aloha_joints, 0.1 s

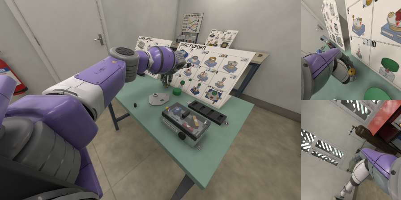R joints 51 118 31 134 -121 75 -5, 454 -298 496, 96 28 5, 28 -95 -11, 96, tips 15 -12 123, 21 106 124, 4 106 125, -13 107 122. L joints 128 44 -107 53 64 -76 86, 663 473 28, 0 0 -100, -34 -94 0, 19, tips 15 -29 124, 24 -62 126, 6 -63 125, -10 -42 56. Torso joints 333. Base. Head 49 37. Camera 169 66 376, 52 60 -61, 76 -65 0
[2.236, 0.762, -1.876, 0.920, 1.116, -1.327, 1.494, 0.19, 0.015, -0.029, 0.124, 0.024, -0.062, 0.126, 0.006, -0.063, 0.125, -0.010, -0.042, 0.056, 0.886, 2.052, 0.535, 2.338, -2.105, 1.302, -0.095, 1.00, 0.015, -0.012, 0.123, 0.021, 0.106, 0.124, 0.004, 0.106, 0.125, -0.013, 0.107, 0.122, 0.333, 0.000, 0.000, 0.000, 0.863, 0.654]

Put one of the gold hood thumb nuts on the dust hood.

[2.321, 0.760, -1.899, 0.921, 1.151, -1.377, 1.451, 0.04, 0.017, -0.043, 0.120, 0.022, -0.054, 0.124, 0.006, -0.058, 0.123, -0.010, -0.042, 0.056, 0.887, 2.053, 0.537, 2.335, -2.101, 1.302, -0.098, 1.00, 0.015, -0.012, 0.123, 0.021, 0.106, 0.124, 0.004, 0.106, 0.125, -0.013, 0.107, 0.122, 0.331, 0.000, 0.000, 0.000, 0.863, 0.654]
